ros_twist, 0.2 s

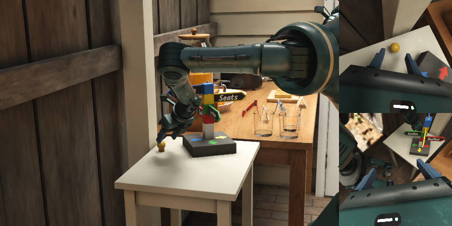R 341 -191 342, -1 79 -61, 100 2 0, 110. L 605 251 60, 65 2 -76, 5 -100 1, 55. Base. Camera -693 1108 529, 81 -54 -24, -56 -82 -3

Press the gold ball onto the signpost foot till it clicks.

right_twist: {linear: {x: 0.000, y: 0.000, z: 0.000}, angular: {x: 0.00, y: 0.00, z: 0.00}}
right_gripper: {position: 0.110}
left_twist: {linear: {x: 0.074, y: 0.008, z: -0.091}, angular: {x: 0.00, y: 0.00, z: 0.00}}
left_gripper: {position: 0.055}
cmd_vel: {linear: {x: 0.000, y: 0.000}, angular: {z: 0.00}}
